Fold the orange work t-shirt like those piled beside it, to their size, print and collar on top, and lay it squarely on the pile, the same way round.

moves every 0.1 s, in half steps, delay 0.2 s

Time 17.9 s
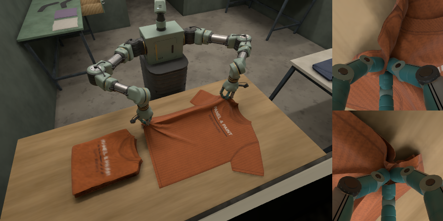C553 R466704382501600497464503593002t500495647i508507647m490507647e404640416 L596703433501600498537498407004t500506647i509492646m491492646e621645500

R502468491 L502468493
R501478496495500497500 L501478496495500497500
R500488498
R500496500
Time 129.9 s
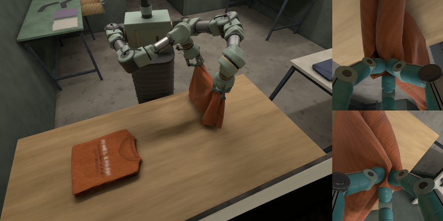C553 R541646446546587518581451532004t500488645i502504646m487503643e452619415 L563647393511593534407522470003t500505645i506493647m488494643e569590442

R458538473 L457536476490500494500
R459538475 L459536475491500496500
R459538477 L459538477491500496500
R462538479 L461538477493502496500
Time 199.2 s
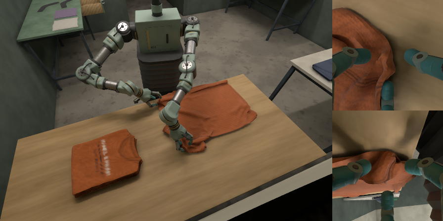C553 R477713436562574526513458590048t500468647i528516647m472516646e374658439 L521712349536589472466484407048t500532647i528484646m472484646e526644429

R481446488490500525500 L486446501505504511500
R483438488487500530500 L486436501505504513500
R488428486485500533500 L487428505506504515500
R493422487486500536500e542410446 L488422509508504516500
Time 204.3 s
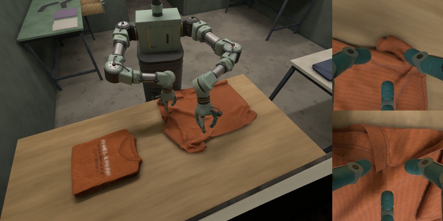C553 R498708418500600500513500599048t500468647i528516647m472516646e430632413 L548681360516591463463471412048t500532647i528484646m472484646e581624438

R496528501
R496536499
R496544499
R495546497
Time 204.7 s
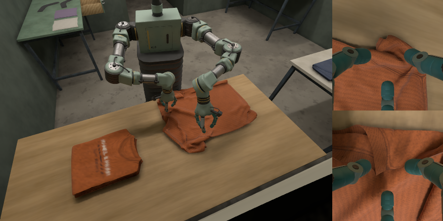C553 R497710418500600500513500599048t500468647i528516647m472516646e430633413 L548681360516591463463471412048t500532647i528484646m472484646e581624438

R495540497
R496532499
hold
hold
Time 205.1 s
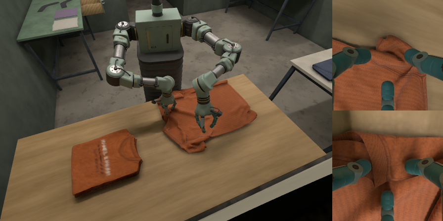C553 R497717417499600500513500599048t500468647i528516647m472516646e430637413 L548681360516591463463471412048t500532647i528484646m472484646e581624438

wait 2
R499502502
hold
Rt500504500i497498500m504498500
Rt500505500i496497500
Rt500505500m504498500
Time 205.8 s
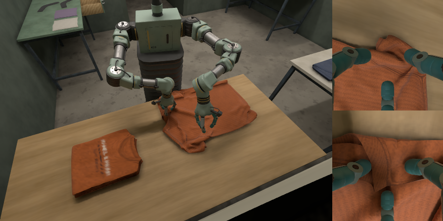C553 R496718417500600500513500599048t500468647i528516647m472516646e430639414 L548681360516591463463471412048t500532647i528484646m472484646e581624438

Rt500505500i496497500m504498500
Rt500505500i496498500m504498500
Rt500505500i496498500m504498500
Rt500505500i496498500m504498500
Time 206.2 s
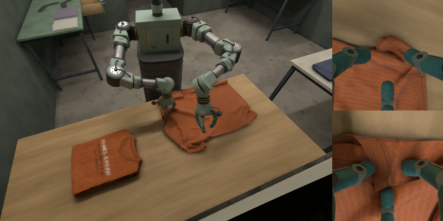C553 R496718417500600500513500599037t500474647i524514647m477513646e430639414 L548681360516591463463471412048t500532647i528484646m472484646e581624438

Rt500505500i496498500m504498500
Rt500505500i496497500m504498500
Rt500505500i496497500m504498500
Rt500505500i496497500m504498500
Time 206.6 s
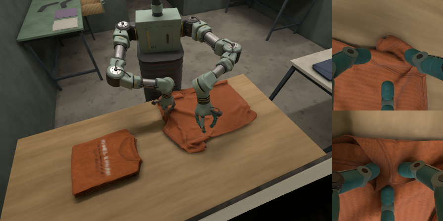C553 R496718417500600500513500599027t500480647i519511647m481511647e430639414 L548681360516591463463471412048t500532647i528484646m472484646e581624438

Rt500505500i495498500m504497500
Rt500505500i495498500m504497500
Rt500505500i495497500m504497500
Rt500505500i495497500m505498500
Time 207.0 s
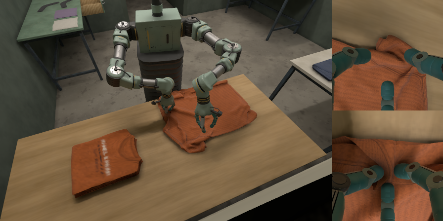C553 R496718417500600500513500599016t500486647i515508647m485509647e430639414 L548681360516591463463471412048t500532647i528484646m472484646e581624438

Rt500505500i495497500m505498500
Rt500505500i494497500m505498500
Rt500506499i494496499m506497499
Rt500507499i493495499m507496499
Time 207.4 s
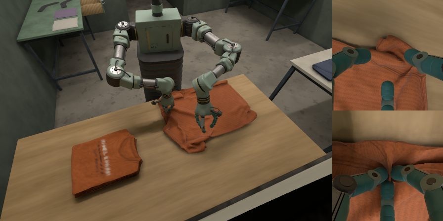C553 R496718417500600500513500599006t500492647i510506648m489506647e430639414 L548681360516591463463471412048t500532647i528484646m472484646e581624438

Rt500503499i496497498m508496499
Rt500510495i487492493m512493494
Rt500523486i473484480m526485480
Rt500532478i462478466m536479466
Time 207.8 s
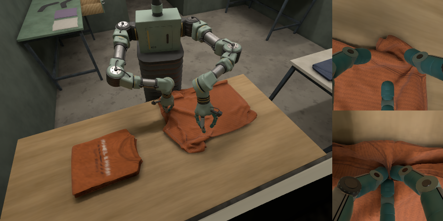C553 R496718417500600500513500599004t500492649i510506650m490505650e430639414 L548681360516591463463471412048t500532647i528484646m472484646e581624438

Rt500534476i460477462m538478463
Rt500533476
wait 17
R496492501501500496500
R492482500502500491500
R485472498503500489500
R479466497505502486500
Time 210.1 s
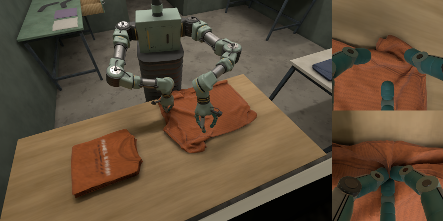C553 R496718417500600500513500599002t500494648i509506649m492505649e430639414 L548681360516591463463471412048t500532647i528484646m472484646e581624438

R472466497506500482500
R468468496507500480500
R466472494509500479500
R462476495509500479500
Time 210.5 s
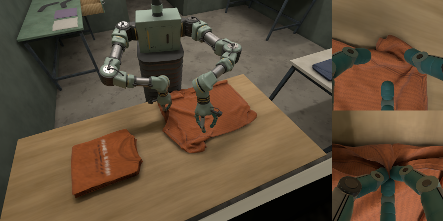C553 R493713416508600503513496599002t500494648i509506649m492505649e422638414 L548681360516591463463471412048t500532647i528484646m472484646e581624438

R463482493508500482500
R466486494506500484500
R476492496
R487496499502500493500
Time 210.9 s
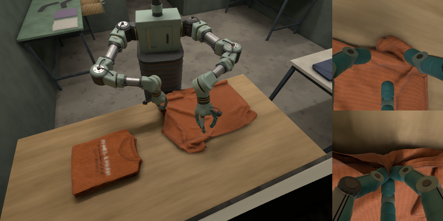C553 R488709415519598507512490599002t500494648i509506649m492505649e409638416 L548681360516591463463471412048t500532647i528484646m472484646e581624438

hold
hold
hold
hold
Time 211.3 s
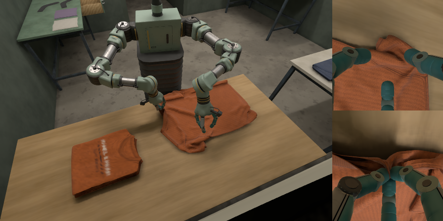C553 R486708415523597509512488599001t500495648i509506649m493507649e404639417 L548681360516591463463471412048t500532647i528484646m472484646e581624438

R490504500503500495500
R479506497504500491500
R468508496507500486500
R461512493508500482500
R457516494509500479500
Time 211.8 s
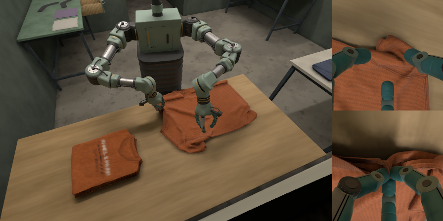C553 R484708415526596510512486598001t500495648i509506649m493507649e402640418 L548681360516591463463471412048t500532647i528484646m472484646e581624438

R455520493511502477500
R453522493510502475500
R453524493510500475500
R456528497509500477500
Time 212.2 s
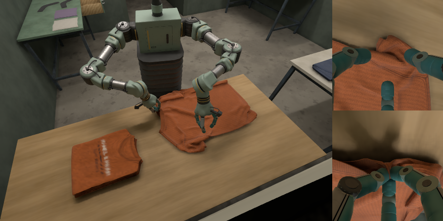C553 R478711414536592515510480597001t500495648i509506649m493507649e392644423 L548681360516591463463471412048t500532647i528484646m472484646e581624438

R460530496507500480500
R465532499506500482500
R471528499505500486500
R480520501504500491500
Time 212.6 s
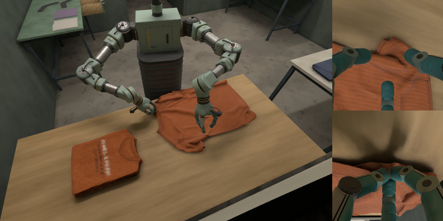C553 R472715413547586520507474596001t500495648i509506649m493507649e382649429 L547681360516591463463471412048t500532647i528484646m472484646e581624438

hold
hold
hold
hold
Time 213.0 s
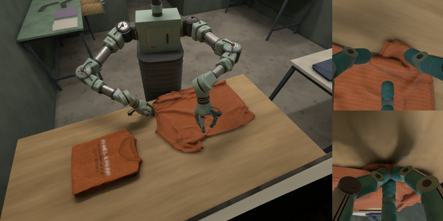C553 R469718413552583522505472596001t500495648i509506649m493507649e379652433 L547681360516591463463471412048t500532647i528484646m472484646e581624438

hold
Rt500531477i461476463m536477464
Rt500519485i472483476m525483476
Rt500494496i497497492m501497492
Rt500476500i516508498m482508498
Rt500474500i520511499m479511499
Rt500477501i521512502m478512502
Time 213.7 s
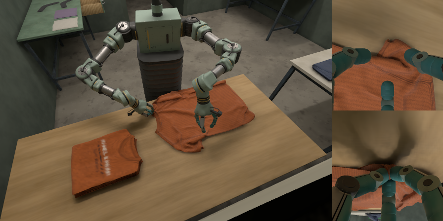C553 R469718412552583522506472596002t500493646i509505647m492506647e378653433 L547681360516591463463471412048t500532647i528484646m472484646e581624438

Rt500491500i510506501m490506501
Rt500499500i503502500m497501500
Ri499500500
hold
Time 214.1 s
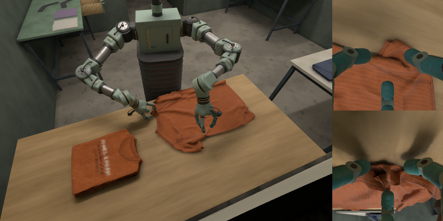C553 R469718412552583522506472596050t500466646i528516646m472516646e378652433 L547681360516591463463471412048t500532647i528484646m472484646e581624438

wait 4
R498498500499500502500
R498494500
R496492499497500505500
R494488500498500507500
R494486500496500509500
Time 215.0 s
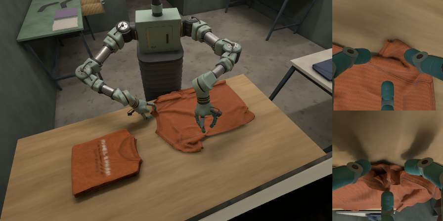C553 R469717412551583521506472596048t500468646i527516646m472516646e379652433 L547681360516591463463471412048t500532647i528484646m472484646e581624438

R492480500495500512500
R492474500494500516500
R491464498491500521500
R493456498490500525500e520444472
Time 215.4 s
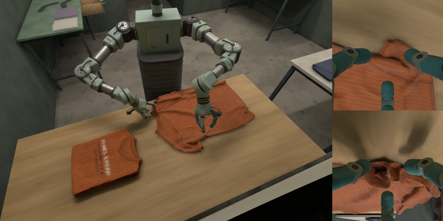C553 R467715412547586520507474596048t500468646i527516646m472516646e379650432 L547681360516591463463471412048t500532647i528484646m472484646e581624438

R498446500487500532500
R503438503486500536500
R510432506485500539500
R516432508483500539500
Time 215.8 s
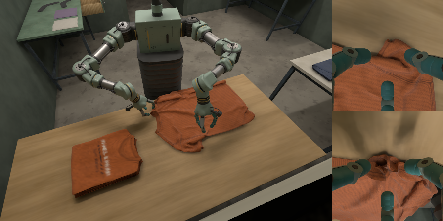C553 R466709411536592515510480597048t500468646i527516646m472516646e381642428 L547681360516591463463471412048t500532647i528484646m472484646e581624438

R523436511485500537500
R526444512486500534500
R519460510489500523500
hold
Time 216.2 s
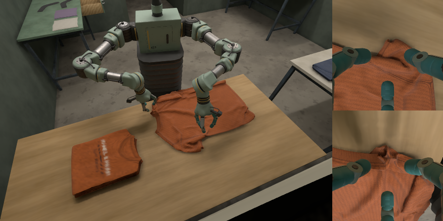C553 R467699412517598507513491599048t500468646i527516646m472516646e390630422 L548681360516591463463471412048t500532647i528484646m472484646e581624438

hold
hold
R500500502
hold
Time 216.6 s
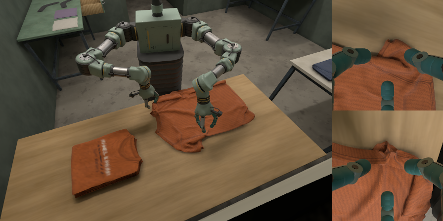C553 R470694413507600503514496599048t500468646i527516646m472516646e397624419 L548681360516591463463471412048t500532647i528484646m472484646e581624438

hold
hold
B500503503
B500513513
B499527528
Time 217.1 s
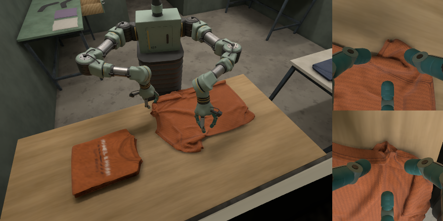C553 R470694413507600503513496599048t500468646i527516646m472516646e397624418 L548681360516591463463471412048t500532647i528484646m472484646e581624438

B498540541
B497550552
B496556558
B495558561
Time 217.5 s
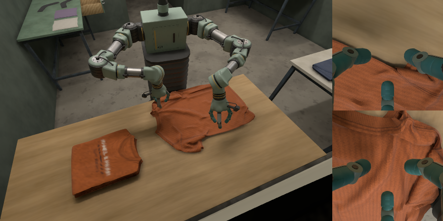C553 R492694414507600503504496600048t500468646i527516646m472516646e415624414 L575681369520591465471471409048t500532647i527484646m472484646e597624447

B496557559
B497552555
B497544546
R496502499500500500500 B498532534
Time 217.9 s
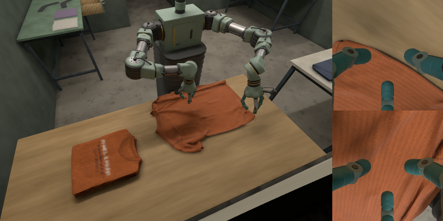C553 R535694424506600504486497599048t500468646i527516646m472516646e458624410 L624681394525591468488470405048t500532647i527484646m472484646e632624474

B499519519
hold
hold
hold
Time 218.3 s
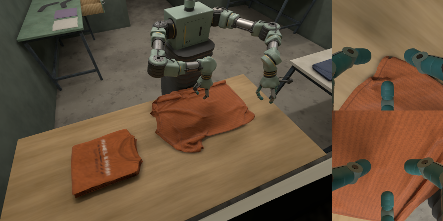C553 R556694432505600504478497597048t500468646i527516646m472516646e484623411 L647681410527591470496470405048t500532647i527484646m472484646e650624493

hold
hold
hold
hold
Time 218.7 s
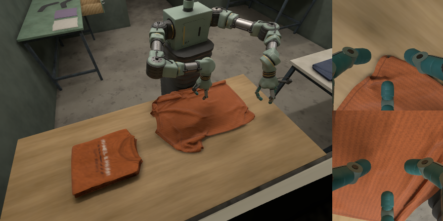C553 R554694431505600505478496598048t500468646i527516646m472516646e485624411 L646681409528591471496471405048t500532647i527484646m472484646e650624493

hold
R498500492
R496500483498498500500 L499502502500502502500
R494500467496498499500 L499502502501502504500
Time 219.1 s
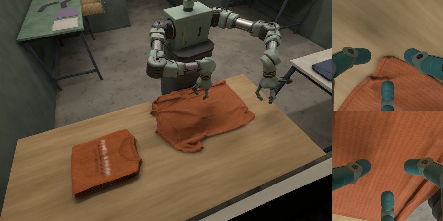C553 R554694431505600505478496598048t500468646i527516646m472516646e485624411 L646681409528591471496471405048t500532647i527484646m472484646e650624493

R491502455494496500500 L499504502504504507500
R490502443492496500500 L498504500504504507500
R489502433492494500500 L496506501504504509500
R487502425490494500500 L496510501504504509500
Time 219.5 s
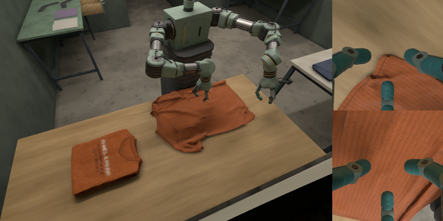C553 R554694426505600503477498597048t500468646i527516646m472516646e483623411 L646681409525592471495472404048t500532647i527484646m472484646e650624493

R487502417490494500500 L494512501505506511500
R486502411490494500500 L494516501507506511500
R486502404490494500500 L494520501507506513500
R485504401490494500500 L492526502509506512500
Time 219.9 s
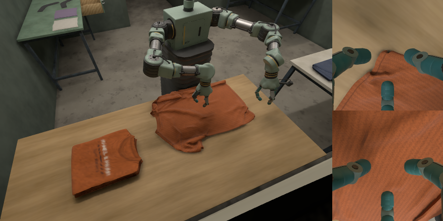C553 R552694413505600498474503596048t500468646i527516646m472516646e481622411 L645683409520594473494474404048t500532647i527484646m472484646e650625493

R486504396490492500500 L492528502509506512500
R486506396490492500500 L490530502511506510500
R486506396490494500500 L490532502511506510500
R486506396490494500500 L490536502513506509500
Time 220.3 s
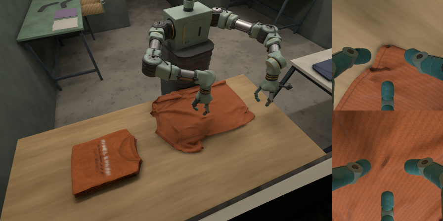C553 R550695397505600494470507595048t500468646i527516646m472516646e479621411 L644687409513597477492478403048t500532647i527484646m472484646e649627492

R486506396489494499500 L490538502515504509500
R487508400491494498500 L490538502514504507500
R488512402491494498500 L490538502514504507500
R489522408 L490540502514504505500
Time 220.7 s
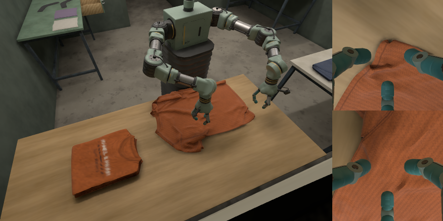C553 R548695381505599489467512594048t500468646i527516646m472516646e481622411 L642692409507598484491485402048t500532647i527484646m472484646e646629489

R491530414494496500500 L488542503514504505500
R491538422 L488544503514504505500
R493542430496496499500 L488544503512502505500
R493542438 L490542502512502505500
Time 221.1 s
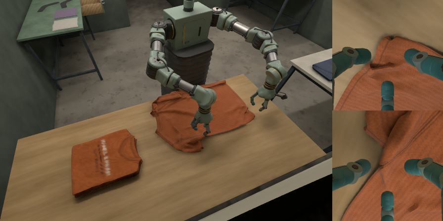C553 R547699366506599486464515592048t500468646i527516646m472516646e485625411 L641698409504600492489492401048t500532647i527484646m472484646e642632485

R495538446496498499500 L493538504509502504500
R496532458 L493532504509502502500
R496526468 L495524503507502502500
R497516480 L495516503
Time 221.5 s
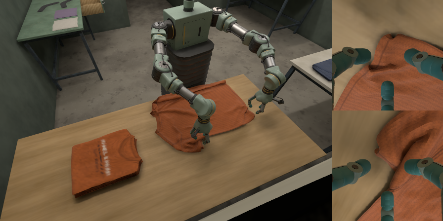C553 R546705355506599485463516591048t500468646i527516646m472516646e491630411 L639705410501600498488498401048t500532647i527484646m472484646e637635481

hold
hold
hold
hold
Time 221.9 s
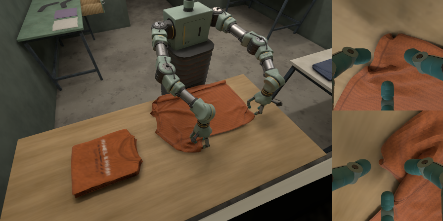C553 R545708352507599485463517591048t500468646i527516646m472516646e495634412 L639707410500600500487500401048t500532647i527484646m472484646e634637479

hold
hold
hold
R501498504 L501500504
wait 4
R499506502 L498508500
R498514500500498500500 L500516498
R496526501 L499528494
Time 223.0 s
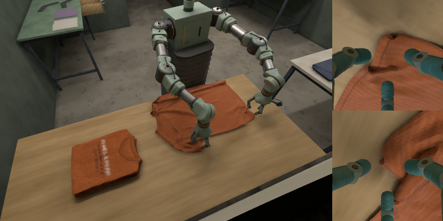C553 R546708352506599484463517591048t500468646i527516646m472516646e495634412 L639708410500600500487500401048t500532647i527484646m472484646e634637479

R496536499 L498538492
R496542499 L500544490
R495544497498500500500 L499546488
R496538499 L500542490
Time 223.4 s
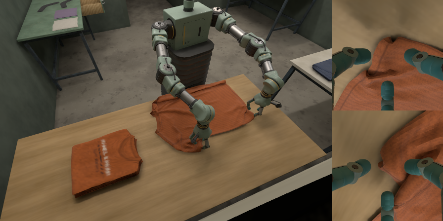C553 R545711352507599484462517591048t500468646i527516646m472516646e496636412 L639711409500600501487500401048t500532647i527484646m472484646e631639478

R496530499 L498532492
R496518501 L498520499
hold
L499504504498500499500
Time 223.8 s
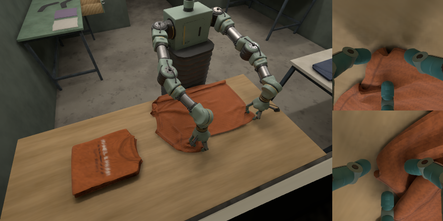C553 R545717351506599484462517591048t500468646i527516646m472516646e498640413 L639718407500600501487500401048t500532647i527484646m472484646e623644474

hold
hold
hold
hold
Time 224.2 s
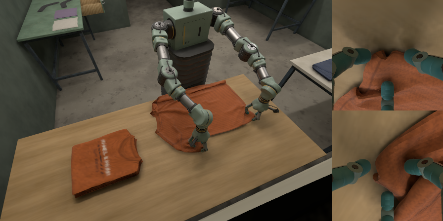C553 R545718351506598484462517591048t500468646i527516646m472516646e498640413 L639719406500600500487500401048t500532647i527484646m472484646e622645473

hold
R499502502 L499500504
R500504502 L499502504
R500506502 L499504504
R500508502
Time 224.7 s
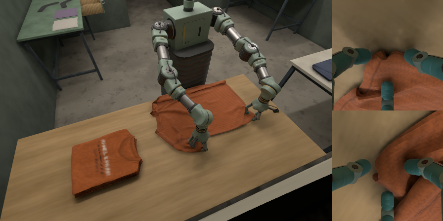C553 R544718351506598484462517591048t500468646i527516646m472516646e498641413 L639719406500600500487500401048t500532647i527484646m472484646e623645474

R499508502 L499504504
R499508502
R500508502 L499502504
R500508502 L499502504
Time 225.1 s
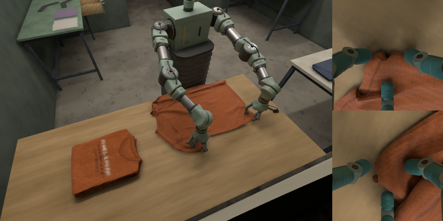C553 R545719351506598484462517591048t500468646i527516646m472516646e499641413 L639720406500600500487500401048t500532647i527484646m472484646e622645474

R500508502 L499504504
hold
Rm501500501
L499502502
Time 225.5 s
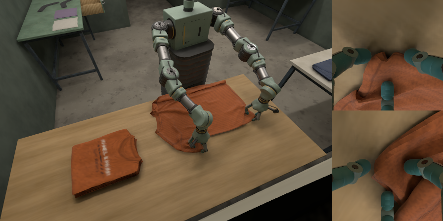C553 R545720350506598484462517591047t500468646i527516646m472516646e500642414 L639720407500600500487500401048t500532647i527484646m472484646e622645473

Ri501500501 L499502502
hold
hold
hold
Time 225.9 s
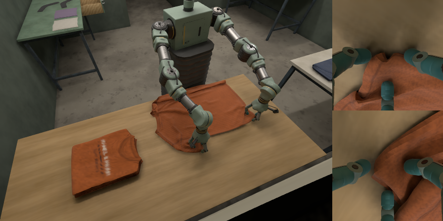C553 R545720350506598484462517591047t500468646i527516646m473515647e500642414 L639720406500600500487500401048t500532647i527484646m472484646e621646473

Rt500504500i497499501m504498500 Lt500496500i497502500m503502500
Ri496498500 Lt500495500i496502500
Rt500504500m505498500 Lt500495500i496502500m503502500
R499504502t500504500i496498500m504498500 Lt500495500i496502500m503502500
R499504502t500504500m504498500 L499502504t500495500i496502500m503502500
